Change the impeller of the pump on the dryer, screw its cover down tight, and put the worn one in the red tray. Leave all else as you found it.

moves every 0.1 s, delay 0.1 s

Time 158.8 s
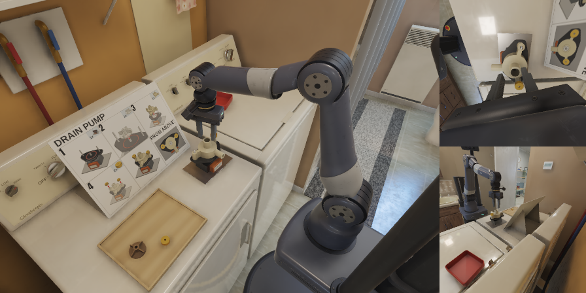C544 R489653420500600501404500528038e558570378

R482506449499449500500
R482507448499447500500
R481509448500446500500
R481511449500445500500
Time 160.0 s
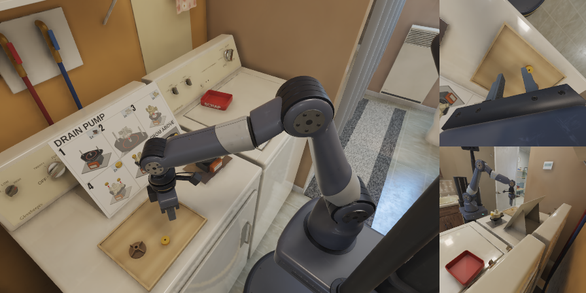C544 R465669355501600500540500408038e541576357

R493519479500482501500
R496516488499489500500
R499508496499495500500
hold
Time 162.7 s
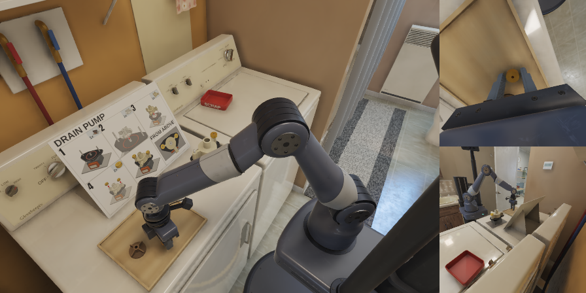C544 R461688344501600500566500425035e531583352

hold
hold
hold
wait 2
R501490501500499500500
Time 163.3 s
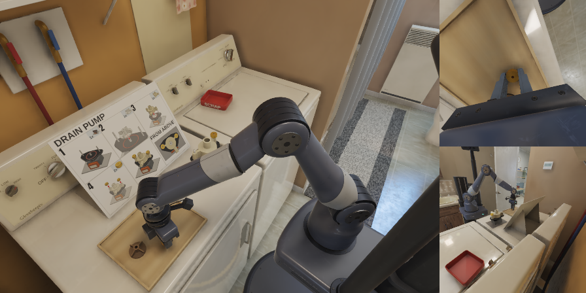C544 R461688344500600500566500425025e531583352

R502480503500497500500
R504471512500491500500
R507467523500484500500
R510465535500476500500
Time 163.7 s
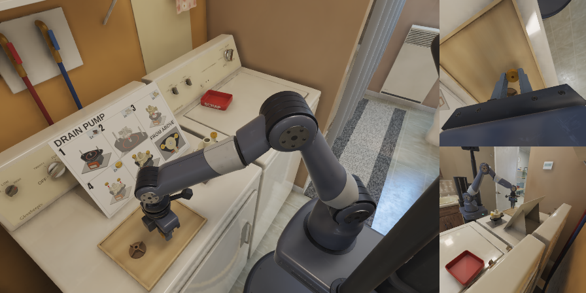C544 R462677349500600500576500435025e537579355

R512466543501470500500
R512471545501468500500
R512476545501466499500
R512479544501465499500
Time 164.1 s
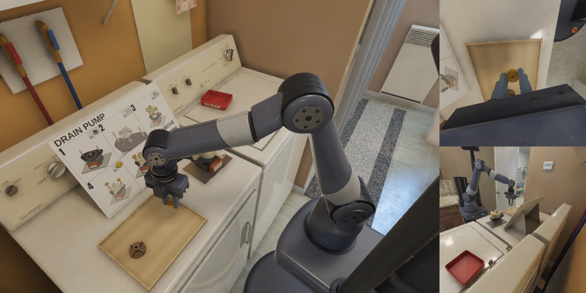C544 R466666365500600500595500470025e543575360

R512481543501465500500
R513483544500466500500
R513484545500466500500
R513486547501466500500
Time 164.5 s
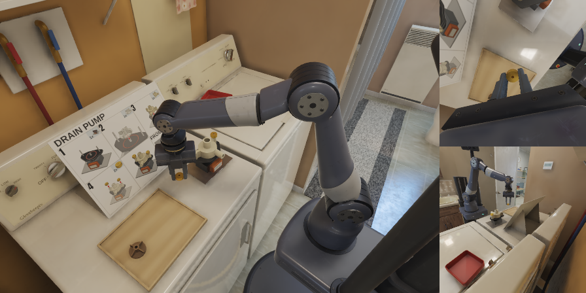C544 R471658384500600499598500521025e548572367

R513487548501468500500
R514490551501471500500
R514494551501474500500
R512502542500481500500
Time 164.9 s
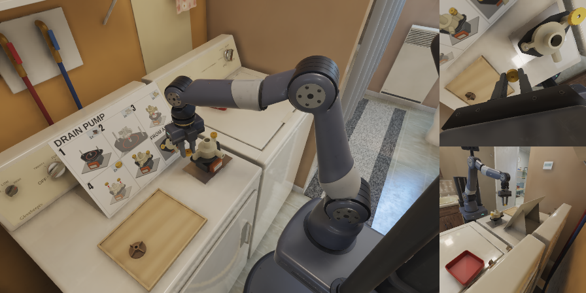C544 R477653408500600500575500566025e551572376

R509509530500488500500
R505514517501492500500
R503514507
R501508501500499500500
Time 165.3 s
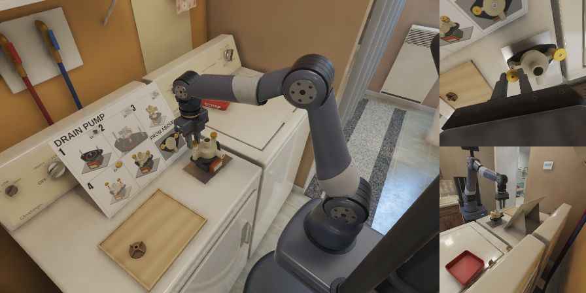C544 R479658417500600500566500575025e550574380

R501502500500499500500
hold
hold
hold
hold
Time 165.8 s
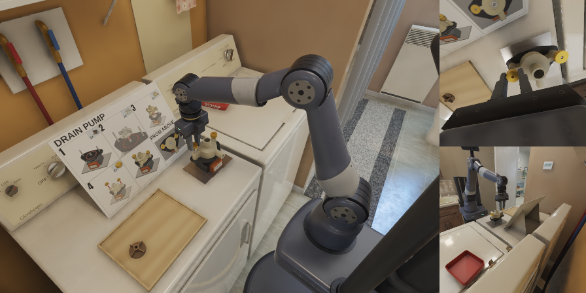C544 R479659417500600500565500576025e550574380

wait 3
R501500499
R501502499
R501504499
R501504500
R501504500
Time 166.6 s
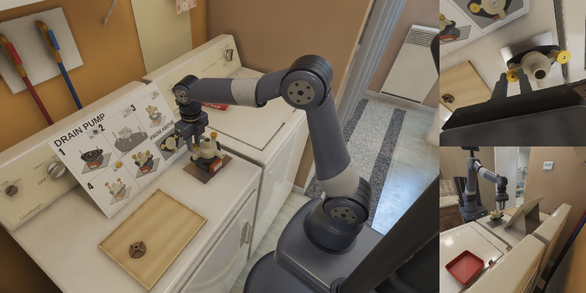C544 R479661417500600500565500576025e549574380

R502504500
R502504500
R501504500
R501504500
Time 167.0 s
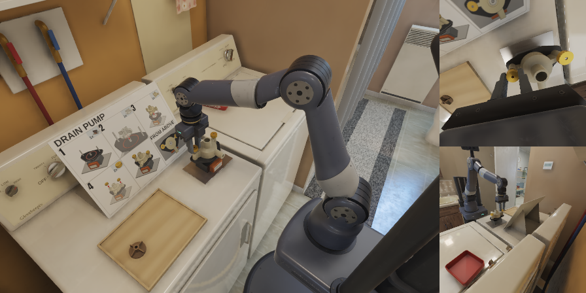C544 R479663417500600500565500576025e549574380

R501504500
R501502500
R501501500
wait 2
R501501500500523500500
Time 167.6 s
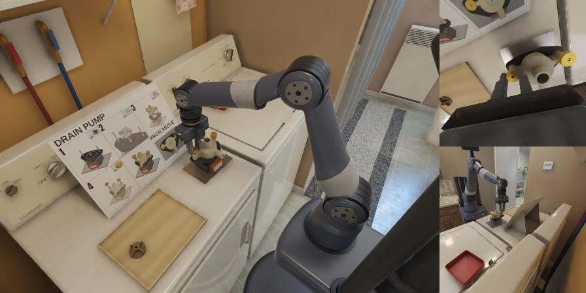C544 R479664417500600500565500576025e548575380

R501501500500547501500
R501501500500556501500
R501501500500555500500
R501500500499556500500
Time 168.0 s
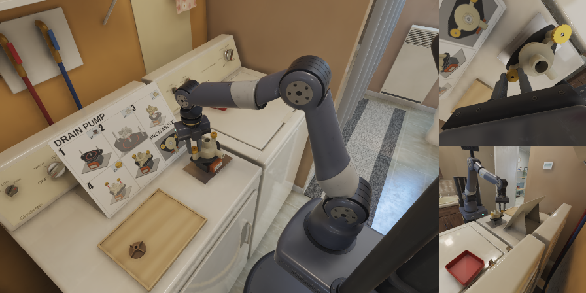C544 R479664417500600500595500531025e549575380

R501500500499557501500
R501500500499555501500
R501500500500556500500
R501500500500556500500
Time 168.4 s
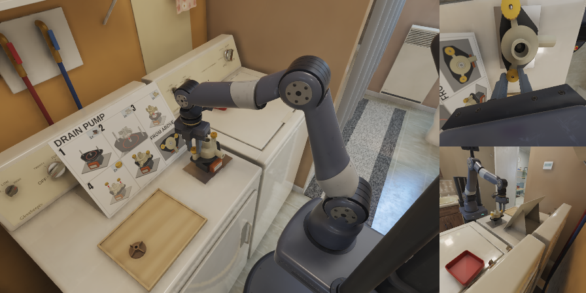C544 R479664417500600500582500442025e548575380

R501500500500556501500
R501500500499556501500
R501500500499556501500
R502500500500556500500
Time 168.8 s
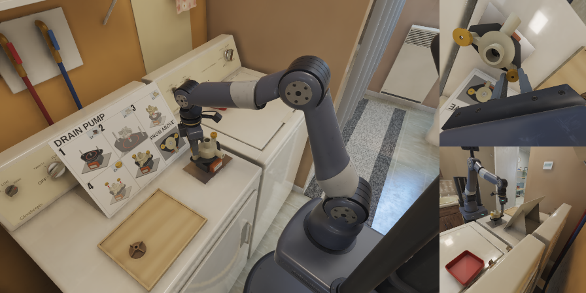C544 R479664417500600500511500401025e549575380

R502500500500555500500
R502500500500556500500
R501500500500556501500
R501500500499556501500
